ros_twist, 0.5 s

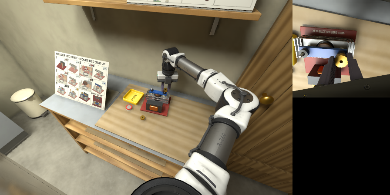R 828 146 957, 0 1 -100, 40 -92 -1, 25. Base. Head 23 44. Camera 246 31 1456, 66 27 -70, 38 -92 0

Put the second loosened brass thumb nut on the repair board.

twist: {linear: {x: -0.018, y: -0.020, z: 0.061}, angular: {x: 0.00, y: 0.00, z: -0.22}}
gripper: {position: 0.000}
cmd_vel: {linear: {x: 0.000, y: 0.000}, angular: {z: 0.000}}
head: {pan: 0.00, tilt: 0.00}
